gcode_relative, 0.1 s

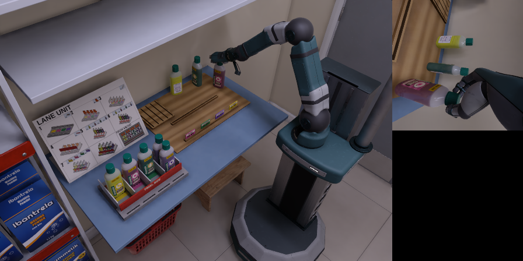R -42 -614 1037, -58 -43 -69, 59 -81 0, 29, tips 15 22 125, 21 68 125, 4 65 125. Base. Camera 1033 350 2022, -47 -50 -72, -73 68 1

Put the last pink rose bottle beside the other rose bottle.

G91 G1 X0.0 Y0.0 Z0.0 A0.0 B0.0 C0.0 S11.0
M100 (thumb) 0.1 1.2 -0.3
M100 (middle) 0.0 -1.6 -0.5
